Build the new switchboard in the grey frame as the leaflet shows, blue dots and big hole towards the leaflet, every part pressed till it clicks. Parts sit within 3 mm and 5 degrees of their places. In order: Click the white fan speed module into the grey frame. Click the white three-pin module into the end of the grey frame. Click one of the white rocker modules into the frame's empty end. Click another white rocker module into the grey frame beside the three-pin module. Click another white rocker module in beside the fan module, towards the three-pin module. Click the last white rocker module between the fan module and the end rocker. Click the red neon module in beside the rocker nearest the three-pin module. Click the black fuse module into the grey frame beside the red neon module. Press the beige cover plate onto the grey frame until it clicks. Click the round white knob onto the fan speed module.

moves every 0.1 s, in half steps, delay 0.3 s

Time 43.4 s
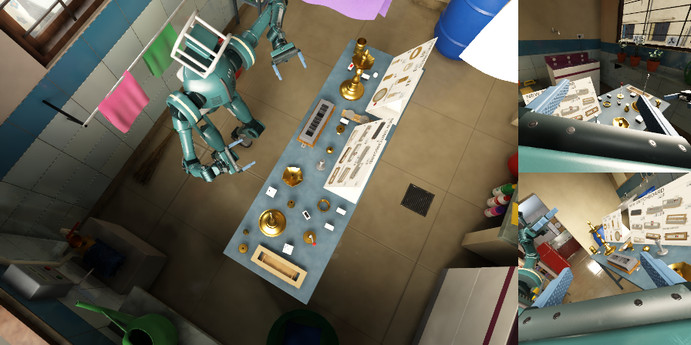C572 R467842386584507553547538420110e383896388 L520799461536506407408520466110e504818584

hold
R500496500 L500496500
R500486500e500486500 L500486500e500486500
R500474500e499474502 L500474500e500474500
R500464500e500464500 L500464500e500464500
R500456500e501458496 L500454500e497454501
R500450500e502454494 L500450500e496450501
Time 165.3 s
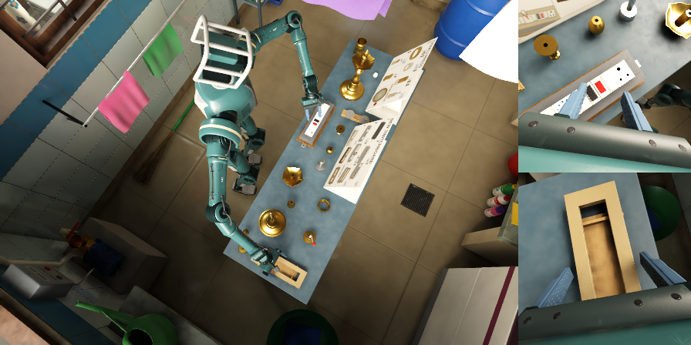C572 R502916255546585474450500413109e438817307 L552894454514585449403501475056e521809542

hold
hold
R500496500500500500492
R500470500
R500448500
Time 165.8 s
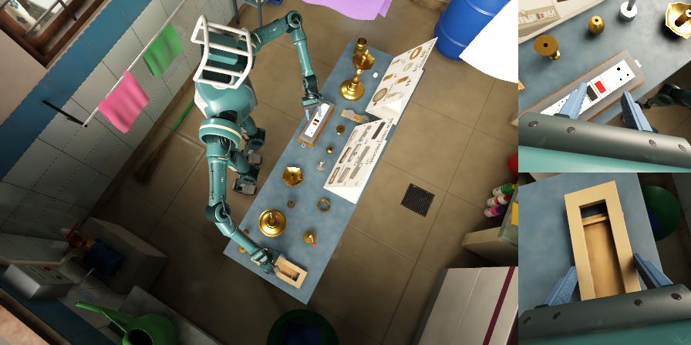C572 R502916255546585474450500413089e438817307 L552894454514585449403501475056e521809542

R500460500
hold
R500500500
hold
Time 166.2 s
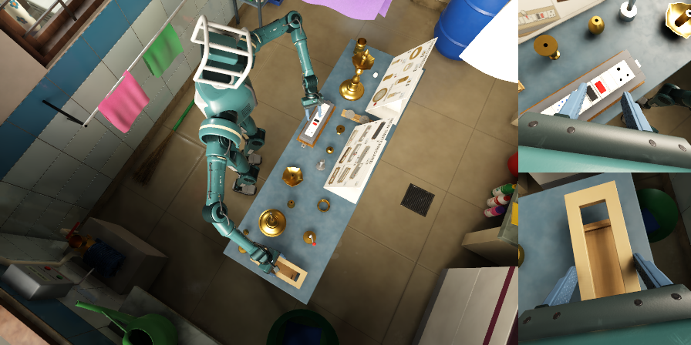C572 R501909255545585474450500413089e436812306 L552894454514585449403501475056e521809542

hold
hold
hold
hold
hold
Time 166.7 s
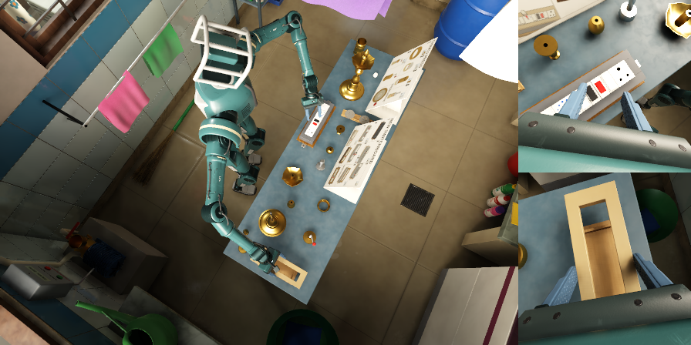C572 R501909255546585474450500413089e435811306 L552894454514585449403501475056e521809542

R502500501
R504500501
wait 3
R499462502500492500500 L488500524500488500500
R501424503500486500500 L476500549500474500500
R499396502500480500500 L467500567499464502500
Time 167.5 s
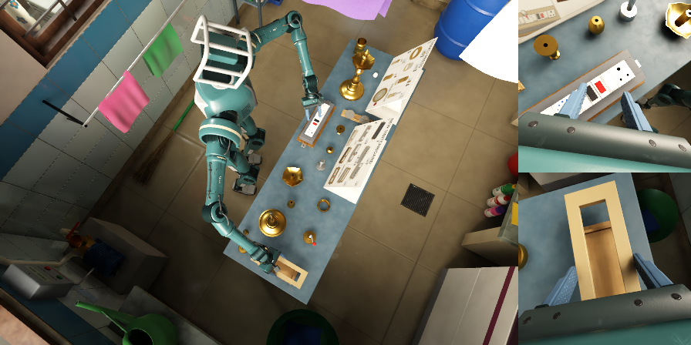C572 R502909255546585474450500413089e435811306 L553894454514585449403501475056e521809542

R501386504500478500500 L464500577499460502500
R503378503500476500500e454446507 L462500581500458500500
R504380508500476500500 L464500577500460500500
R505384516500476500500 L470500562499466502500
